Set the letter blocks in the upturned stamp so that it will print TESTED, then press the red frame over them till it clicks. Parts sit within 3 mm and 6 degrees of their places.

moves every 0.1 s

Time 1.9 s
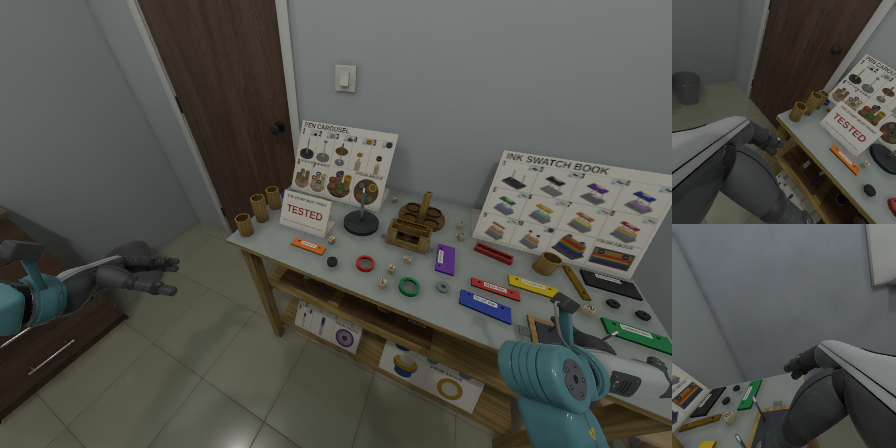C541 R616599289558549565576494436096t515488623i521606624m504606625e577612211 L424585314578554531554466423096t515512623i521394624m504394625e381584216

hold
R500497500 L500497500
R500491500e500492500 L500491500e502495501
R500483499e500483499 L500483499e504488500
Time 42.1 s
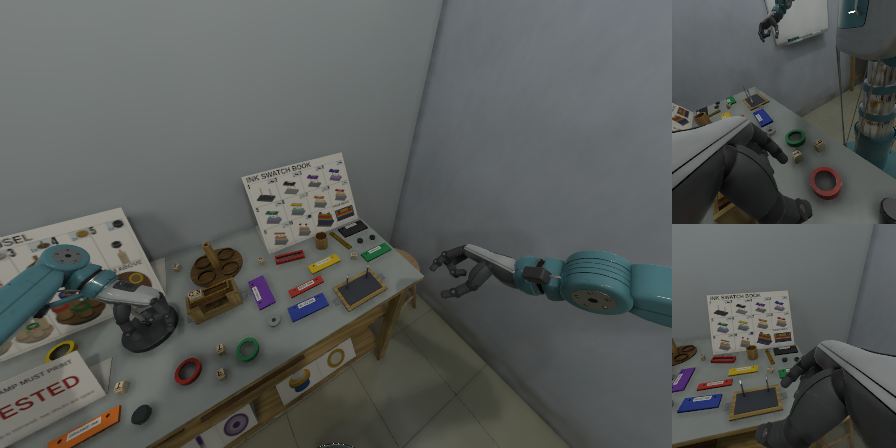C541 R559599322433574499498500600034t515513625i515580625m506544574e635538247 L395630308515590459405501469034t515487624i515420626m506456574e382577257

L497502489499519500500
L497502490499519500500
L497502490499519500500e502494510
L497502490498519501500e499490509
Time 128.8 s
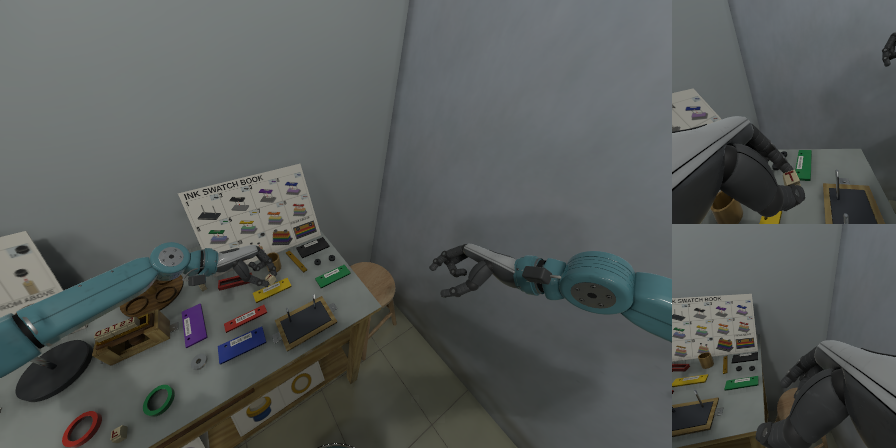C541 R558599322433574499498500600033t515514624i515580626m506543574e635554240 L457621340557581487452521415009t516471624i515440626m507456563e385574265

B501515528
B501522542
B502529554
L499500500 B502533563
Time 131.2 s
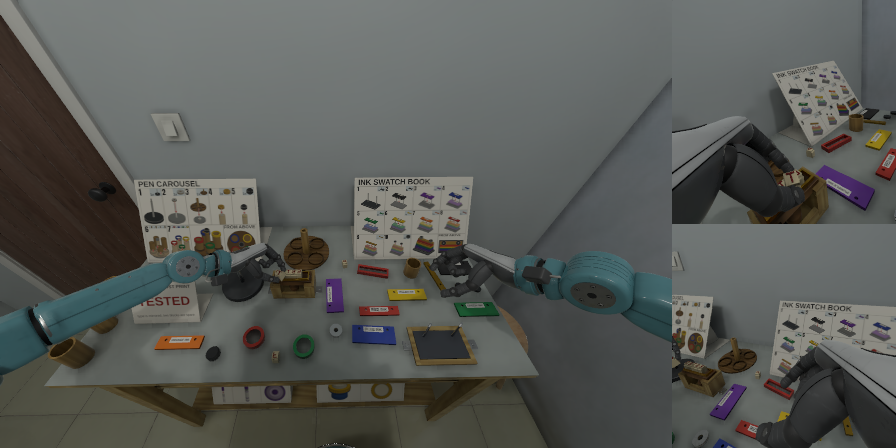C541 R558599322433574499499500600033t515514624i515580626m506543574e635554241 L464623345559581498467522408009t514472625i517440626m507455563e386573267

L520502510501487499500e508506506
L520502511501487499500
L520503512502485499500
L521503514502483500500
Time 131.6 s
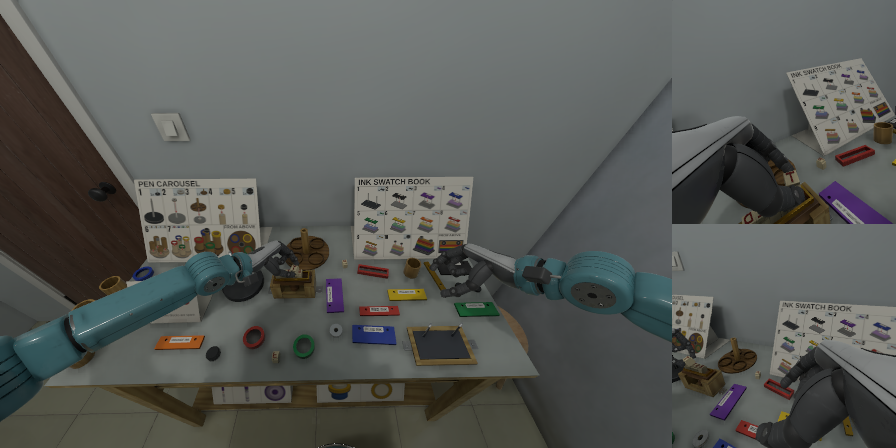C541 R558599322433574499498500600033t515514624i515580626m506543574e635554241 L473624350559580511485524404009t514472624i517440626m507455563e391580268

L520506514502483500500
L514509511502486500500
L507512506501491500500t503486497
L502509503
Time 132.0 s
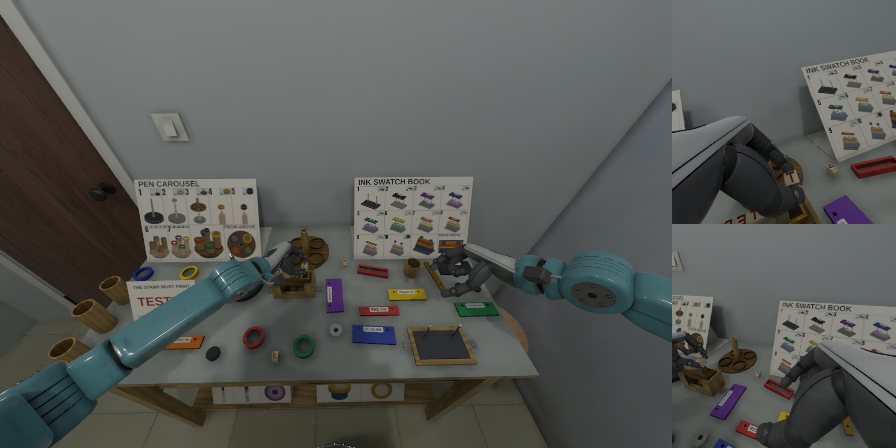C541 R558599322433574499498500600033t515514624i515580626m506543574e635554241 L478627354557580522501526403009t515472624i517440626m507455563e403593265

L501504501
hold
L500500500500499500500
hold
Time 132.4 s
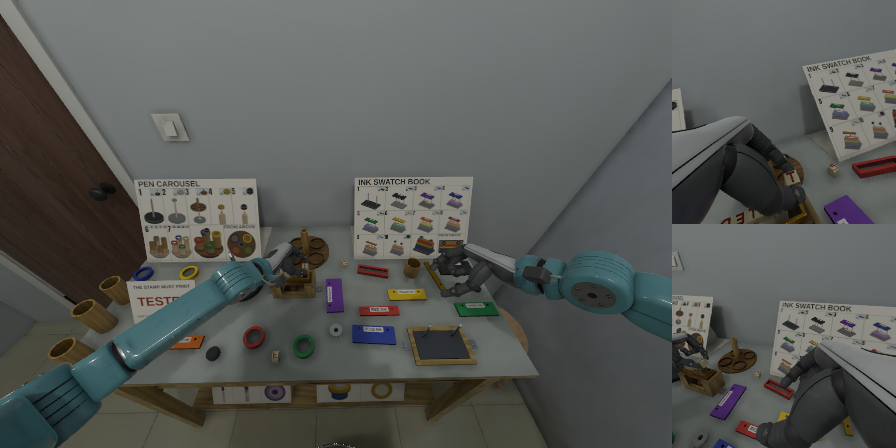C541 R558599322433574499498500600033t515514624i515580626m506543574e635554241 L478628354556580523502526403009t516472625i517440626m507455563e404594265

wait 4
L501500500
hold
hold
hold
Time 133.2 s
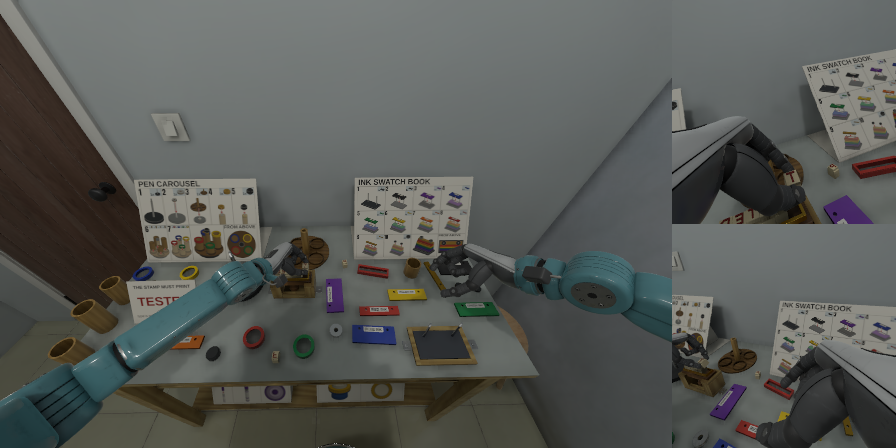C541 R558599322433574499499500600033t515514624i515580626m506543574e635554241 L478628354556580523502526403009t516472625i517440626m507455563e404595264

L499501500500499500500t503486496i501514495
L498503501501497499500
L498505501501496499500
L499506500
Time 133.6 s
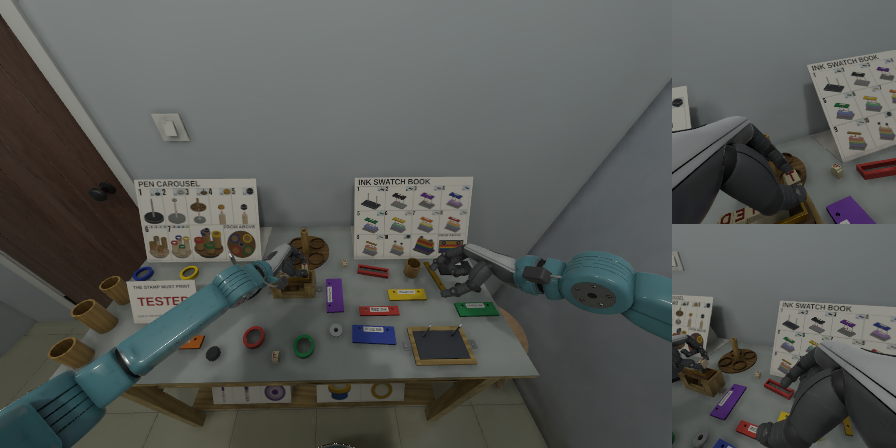C541 R558599322433574499498500600033t515514624i515580626m506543574e635554241 L478629354556579526506527404009t517472625i516440626m507455562e405596263

L500505500
L500506500
L500507500
L499506500
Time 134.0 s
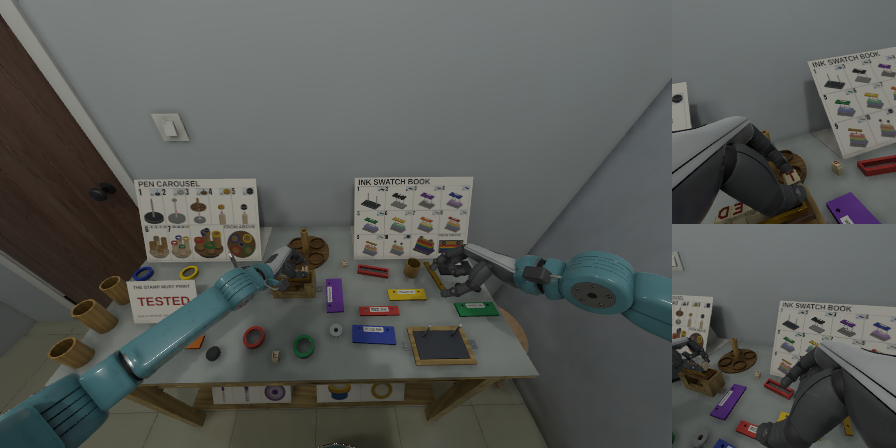C541 R558599322433574499499500600033t515514624i515580626m506543574e635554241 L478632354556579526506527404009t517472625i516440626m507455562e406597262

L499506500
L499505500t500486496
L498504500
L498503500
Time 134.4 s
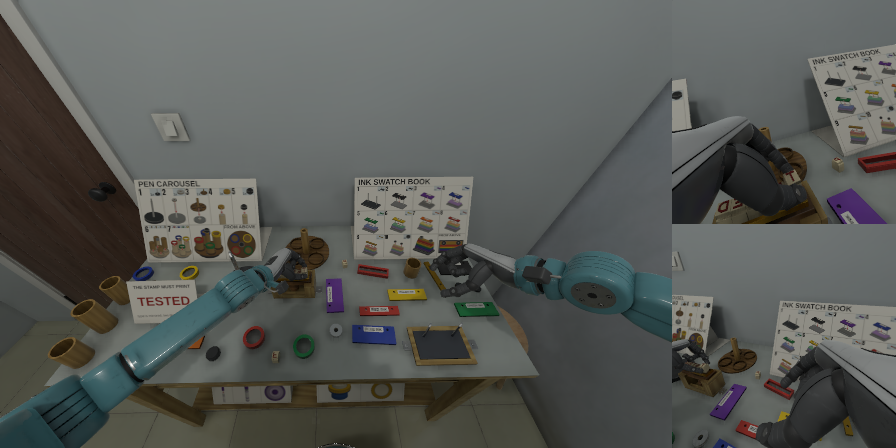C541 R558599322433574499499500600033t515514624i515580626m506543574e635554241 L477633354556579526506527404009t517472625i516440626m507455562e407598262

L499504500
L500504499499500500500
L500503499497500500500
L499502499494500500500
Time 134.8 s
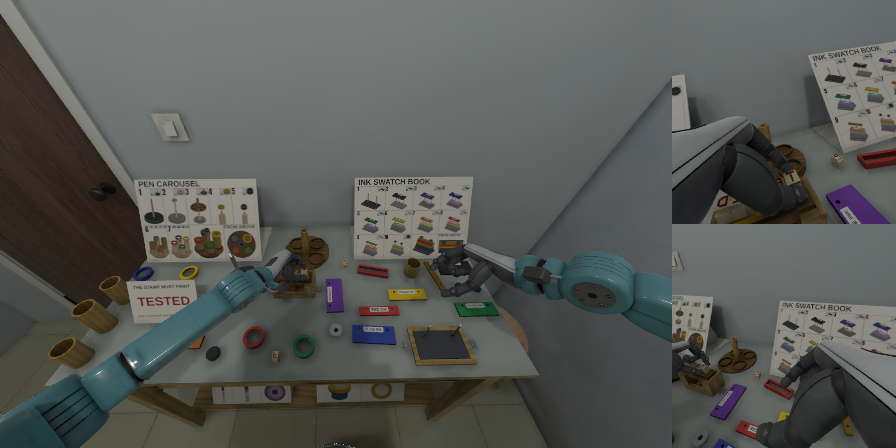C541 R558599322433574499499500600033t515514624i515580626m506543574e635554241 L477635354556580523506524403009t516471625i515440626m507455562e407598262

L500501500491500500500
L500501501488500500500
L500502502487500500500e498485519
L500503503487500500500
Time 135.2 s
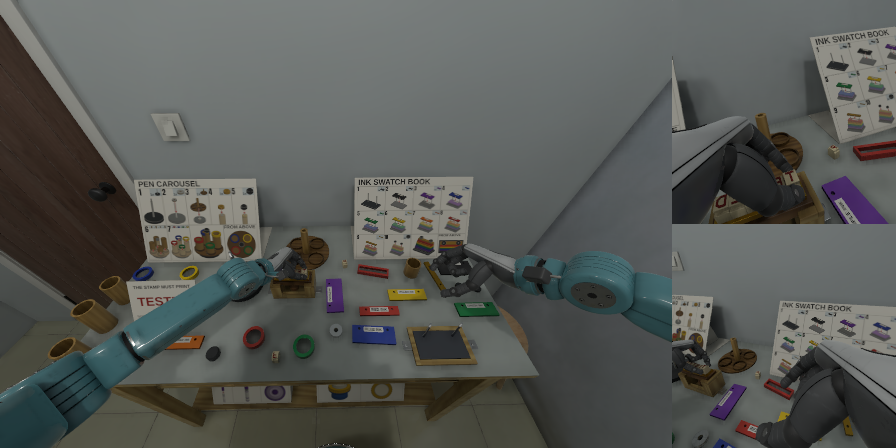C541 R558599322433574499499500600033t515514624i515580626m506543574e635554240 L477635355556582510507508401009t515471624i515439626m507455562e406593268

L500504503490500500500
L500503502494500500500
L500502500
hold
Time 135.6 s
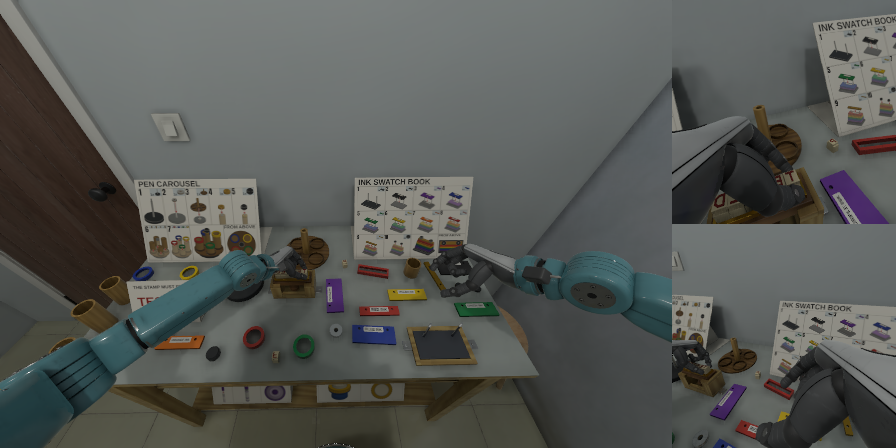C541 R558599322433574499499500600033t515514624i515580626m506543574e635554241 L477636355556583504507501400009t515471624i515439626m507455562e406590272

hold
L500501500t501493498i501509497
Lt500499500i500501500
L500501499t500501500i500499500
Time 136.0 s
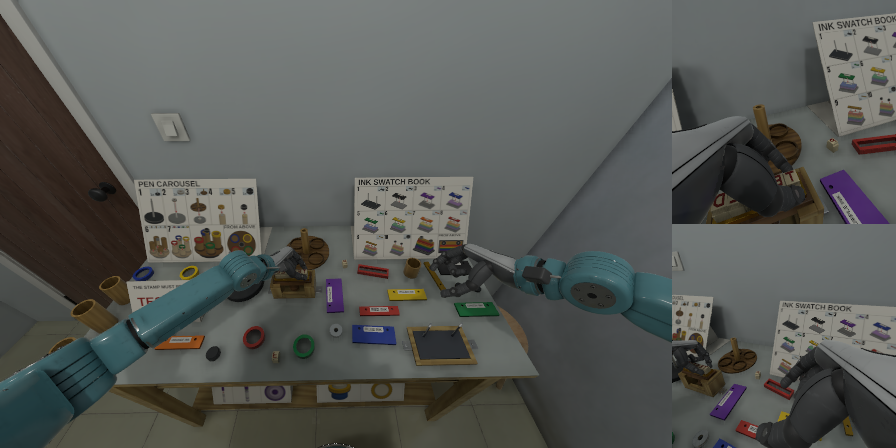C541 R558599322433574499498500600033t515514624i515580626m506543574e635554241 L477637355556583504507501400010t515472624i515439626m507455562e407591272

Lt500501500i500499500
Lt500502500i500498500
L500499500t500503500
Lt500507500i499490499m500500502
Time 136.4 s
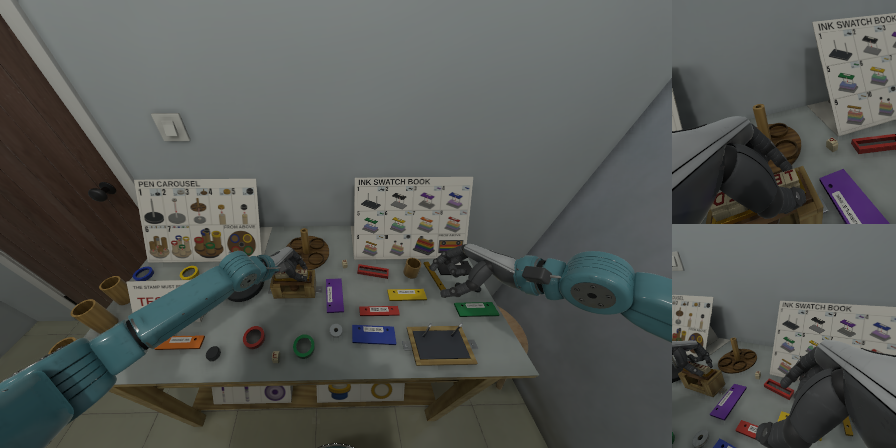C541 R558599322433574499499500600033t515514624i515580626m506543574e635554241 L477637355556583504507500400014t515474625i515436626m507455562e406591272

Lt500512500i500485498m500502507
Lt500514500i500484499m500501505
Lt500509500i500491500m500501508
Lt500503500
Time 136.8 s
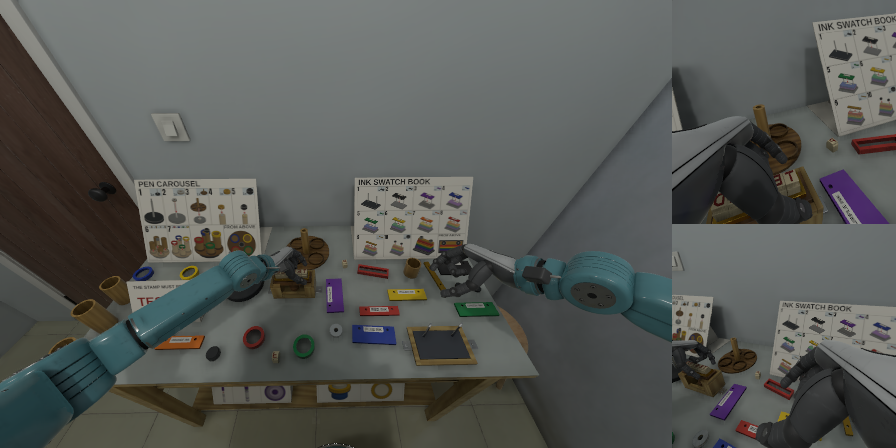C541 R558599322433574499499500600033t515514624i515580626m506543574e635554241 L477637355556583504507501400035t515488625i515419625m507456571e406591272

Rt500499500i500501500 Lm500500505
R498505505500501500500t500494500i500506500 L500498500
R495512513500502500500 L500496500
R492520522500503500500 L500489501
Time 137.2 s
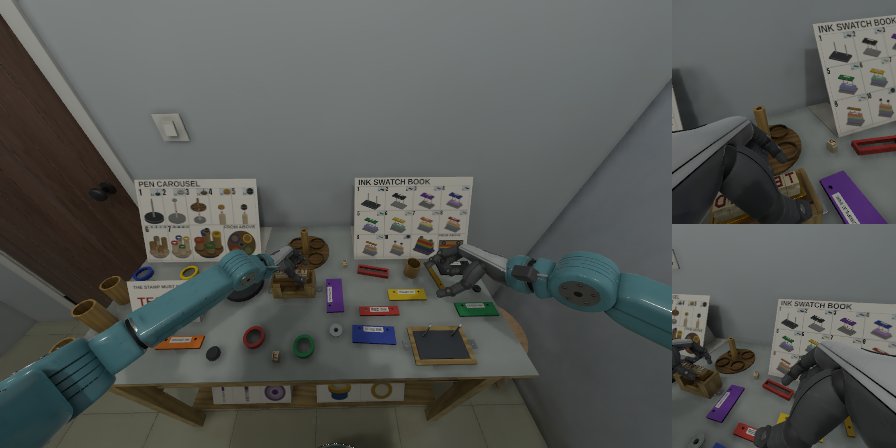C541 R557602326433574500500500600040t515509624i515585626m506543574e634559242 L477635355556583504507501400034t515487625i515419625m507456574e406590272

R490525528500503500500 L500481500
R488530532500504499500 L494474495500500499500
R487532535500505499500 L487470487500501498500
R486534537500506499500 L478470479500501497500
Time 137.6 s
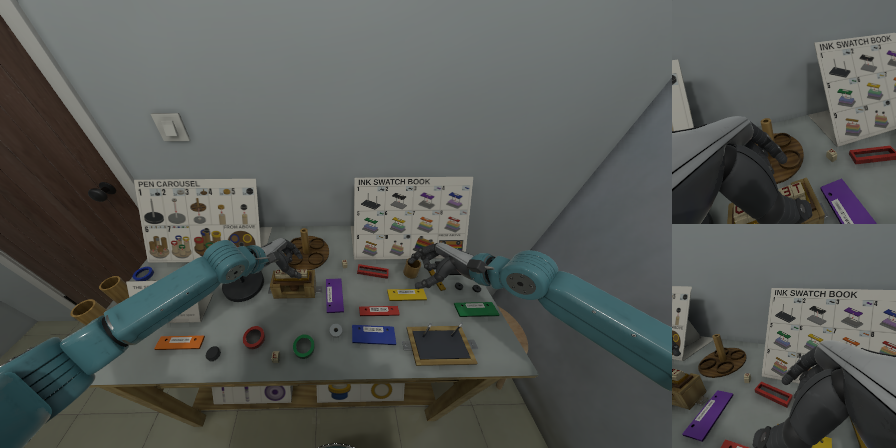C541 R553613338433574503505500600042t515508624i515586626m506543574e624577250 L474626353557582505507501400034t515487625i515419625m507456574e401587270

R486534538501506499500 L472472473500501497500
R486535538501505499500 L469474470499501496500
R487535537501505499500 L469476468499502496500e461473472
R488534537500506499500 L468477468500502496500
